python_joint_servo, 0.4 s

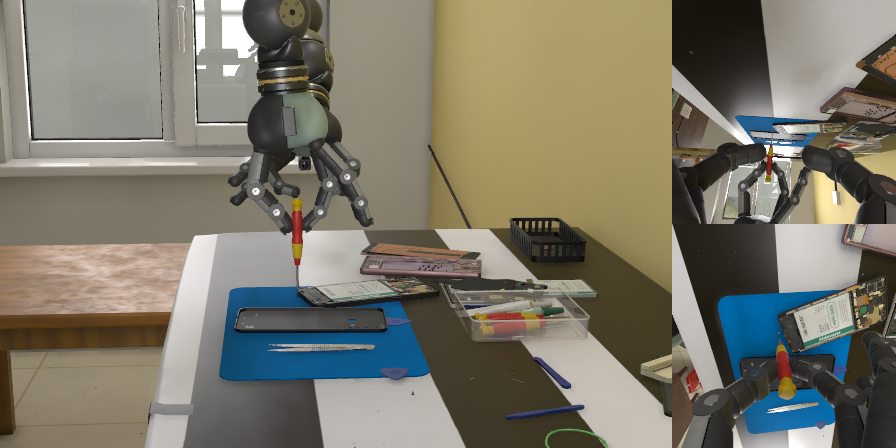R joints 97 -15 -121 108 -63 -6 -153, 327 70 801, 9 -7 -99, 99 6 9, 6, tips 0 -12 144, 23 78 145, 0 11 146, -23 78 145. L joints 75 81 -118 112 -30 24 -64, 348 270 788, 0 -71 -71, 100 0 0, 29, tips 0 24 129, 23 -102 129, 0 -23 131, -23 -103 129. Torso joints 727. Base. Camera 321 -1054 1051, 4 97 -22, 100 -4 0
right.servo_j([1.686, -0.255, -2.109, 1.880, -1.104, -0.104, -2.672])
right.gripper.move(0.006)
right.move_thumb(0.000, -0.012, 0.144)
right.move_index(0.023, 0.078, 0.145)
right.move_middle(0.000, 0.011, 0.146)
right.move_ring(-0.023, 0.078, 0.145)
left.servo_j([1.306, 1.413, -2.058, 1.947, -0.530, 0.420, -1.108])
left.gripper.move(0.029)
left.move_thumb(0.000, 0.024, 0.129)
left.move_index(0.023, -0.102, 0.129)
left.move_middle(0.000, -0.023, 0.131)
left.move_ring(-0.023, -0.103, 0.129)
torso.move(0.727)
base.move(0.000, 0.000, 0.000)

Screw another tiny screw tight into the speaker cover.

right.servo_j([1.687, -0.254, -2.109, 1.876, -1.103, -0.102, -2.676])
right.gripper.move(0.000)
right.move_thumb(0.000, 0.006, 0.136)
right.move_middle(0.000, -0.018, 0.130)
left.move_index(0.023, -0.102, 0.130)
